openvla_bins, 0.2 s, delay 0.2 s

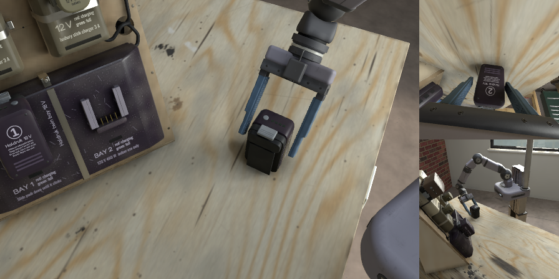R 113 -1 1009, -37 91 21, 87 41 -26, 93. Camera 1739, 1 -57 -82

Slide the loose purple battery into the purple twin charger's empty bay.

128 128 128 128 128 128 106
